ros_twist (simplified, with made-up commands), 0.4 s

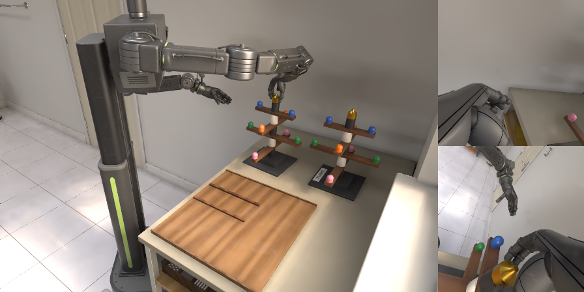R 563 12 303, -1 0 -100, -42 91 0, 34, tips 13 16 105, 20 63 105, 5 63 105, -9 34 55, -18 33 50. L 370 260 200, 61 -61 -51, -63 -76 16, 81, tips 13 10 103, 18 -89 104, 3 -90 105, -11 -90 102, -24 -88 86. Base. Camera 257 -1151 742, 5 87 -49, 100 -6 -1

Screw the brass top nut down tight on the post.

right_twist: {linear: {x: 0.003, y: 0.002, z: -0.002}, angular: {x: 0.00, y: -0.02, z: -0.11}}
right_gripper: {position: 0.024}
right_thumb: {thumb_x: -0.002, thumb_y: 0.007, thumb_z: 0.000}
right_index: {index_x: 0.000, index_y: -0.010, index_z: 0.000}
right_middle: {middle_x: 0.000, middle_y: -0.019, middle_z: 0.000}
right_ring: {ring_x: 0.000, ring_y: 0.000, ring_z: 0.000}
right_little: {little_x: 0.000, little_y: 0.000, little_z: 0.000}
left_twist: {linear: {x: 0.000, y: 0.001, z: 0.000}, angular: {x: 0.00, y: 0.00, z: 0.00}}
left_gripper: {position: 0.081}
left_thumb: {thumb_x: 0.000, thumb_y: 0.000, thumb_z: 0.000}
left_index: {index_x: 0.000, index_y: 0.000, index_z: 0.000}
left_middle: {middle_x: 0.000, middle_y: 0.000, middle_z: 0.000}
left_ring: {ring_x: 0.000, ring_y: 0.000, ring_z: 0.000}
left_little: {little_x: 0.000, little_y: 0.000, little_z: 0.000}
cmd_vel: {linear: {x: 0.000, y: 0.000}, angular: {z: 0.000}}
